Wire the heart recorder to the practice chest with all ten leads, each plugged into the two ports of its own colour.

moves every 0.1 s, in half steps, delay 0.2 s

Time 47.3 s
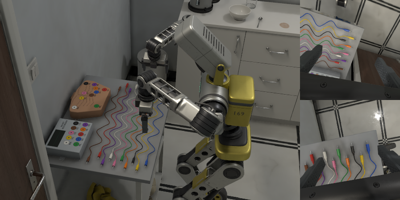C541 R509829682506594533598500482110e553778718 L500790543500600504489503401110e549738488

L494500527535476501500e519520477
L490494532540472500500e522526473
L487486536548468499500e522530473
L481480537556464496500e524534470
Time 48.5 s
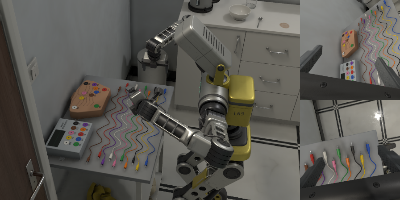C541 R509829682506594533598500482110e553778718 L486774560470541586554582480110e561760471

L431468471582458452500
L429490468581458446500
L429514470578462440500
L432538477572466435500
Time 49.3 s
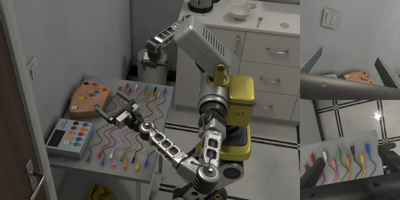C541 R509829682506594533598500482110e553778718 L458772552422490562563484576110e551787467

L472606528554474410500e429526528
L483610535551472404500e426520533
L504610544543472405500e425514541
L527606551529472409500e427504543
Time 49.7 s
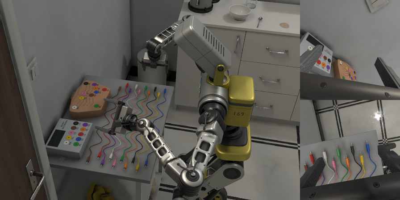C541 R510829682506594533598500482110e553779718 L450794556414519548519426564110e538795471

L545598550516474415500e432496544
L561584544505474421500e436490545
L570570535494476428500e439482551
L574556522485478435500e446476548
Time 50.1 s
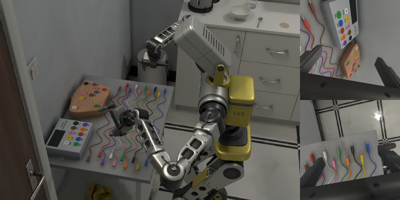C541 R509829682506594533598500482110e553779718 L455817567433562541453422541110e522797480

L574544510480478444500e456474543
L571530500475480453500e460474544
L566518495472482460500e463472542
Re500500500 L557508490473482465500e471472538
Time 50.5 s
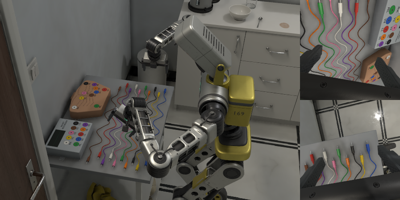C541 R509829682506594533598500482110e553778718 L470829572465590525416458534110e511792490

L547500489476484473500e478474531
L535494491481486478500e482482529
L527490492484488484500e486482526
L520492495486490488500
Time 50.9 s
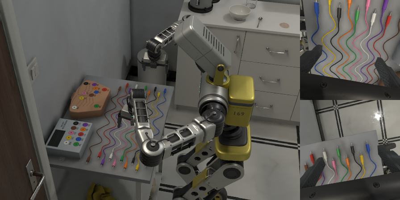C541 R509829682506594533598500482110e553779718 L483832570488599503405488527110e504786499

L514494496491494491500
L508496497495496497500
hold
L500500502500500500500
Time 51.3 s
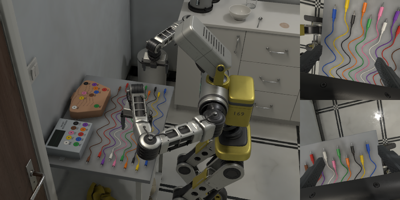C541 R509829682506594533598500482110e553779718 L488830569498600492402500521110e502784503

hold
hold
R500508500506500499460 L499504490494500501460
R500518500512500498460 L495510478484500502460
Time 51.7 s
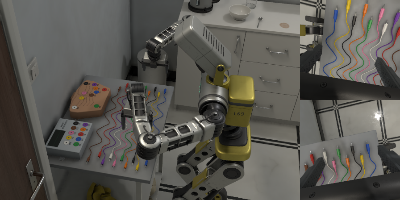C541 R509829682506594533598500482110e553779718 L488830569498600491402500520110e502783503

R500528500516500498460e474490488 L491516467477500505460e497484510
R500534502520500497460e467482482 L490522461471500506460e498472512
R500538502524500497467e458482476 L492530457465500507460e493468523
R500542502526500496500e451486471 L492536457463500507485e492464529
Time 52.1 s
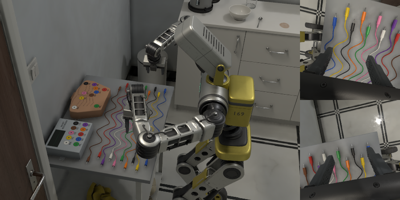C541 R509833682507591540598500482053e550778717 L487832565496598481402500520065e501782504

R500542502526500496500e449490465 L492540461463500509500e488464540
R500542500526500496500e448502463 L493544467463500509500e482470557
R500544500525500494500e448514463 L494548475461500508500e478478572
R500542502523500495500 L495550480463500507500e477498578
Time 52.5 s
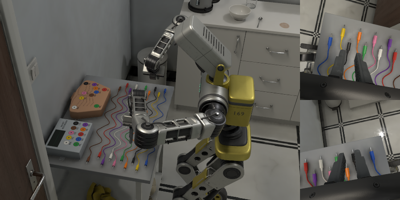C541 R510841682510582556598500482020e540775710 L485839556491589456402500520020e499775510

R500536502522500497500 L498544488467500507500
R500532500520500497500 L499540492473500506500
R500524500514500498500 L500532498480500505500
R500516500510500499500 L500522500486500504500
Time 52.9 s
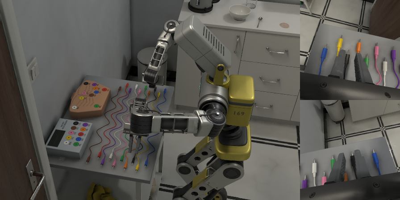C541 R510850683512570570598500482020e529779703 L484849551487573433402500520020e494774525

R500508500 L502510500492502501500
hold
hold
hold
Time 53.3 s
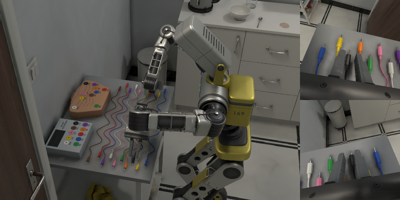C541 R510854683513564576598501482020e525782699 L484854551484564425402500520020e493779532

R500518500 L500516500502498500500
R500534500498502498500 L500532500502496500500
R500534500 L500534500500496500500
R500524500 L500524500
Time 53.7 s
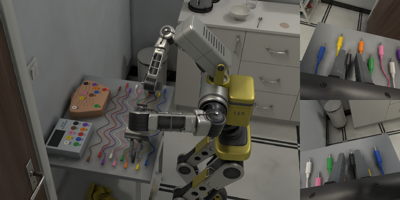C541 R510857683513564576598500482020e525783698 L484857551485565425402500519020e492779532

L500514500
R500506500 L500506500
hold
hold
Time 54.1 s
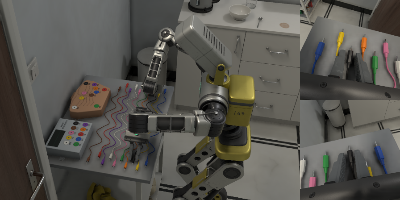C541 R510860683514564575598500481020e524786698 L484860551486564425402500518020e492783534

R502506500498500500480 L500506500502500500480
hold
hold
hold
R498498502496502503500 L498498500504498499500
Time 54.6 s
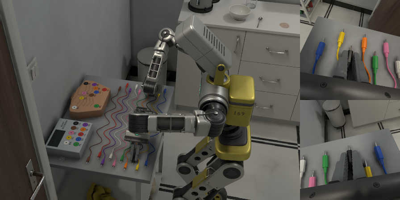C541 R510860683514564575598500481011e524786697 L485860551486564425402500518011e492783534

R498482500491506505500 L498484500510496503500
R496458501488510512500 L496462503517492506500
R490438499484512516500 L493442505521488509500
R480430499480514519500 L485432510525486509500e518448453
